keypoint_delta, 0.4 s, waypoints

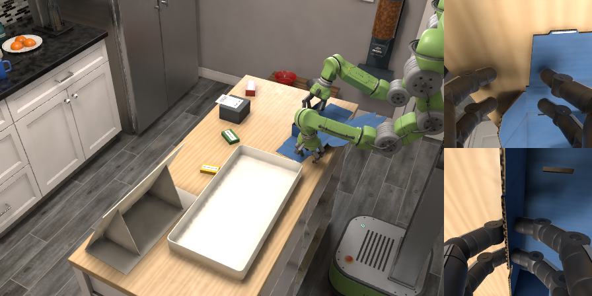R 409 1203 1698, -33 93 -15, 78 18 -60, 0, tips 19 -9 146, 18 3 143, -18 -2 142, -18 -15 143. L 371 1226 1423, 21 94 26, -72 -3 70, 43, tips 19 30 147, 18 -30 147, -18 -30 147, -18 31 147. Base. Camera 2133, 0 64 77, 100 1 0

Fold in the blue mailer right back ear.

R501511499504501498504501498t500526486i500476485m500477484r500520491 L500494537498500502505499496t500500500i500501500m500500500r500500500 B500500500
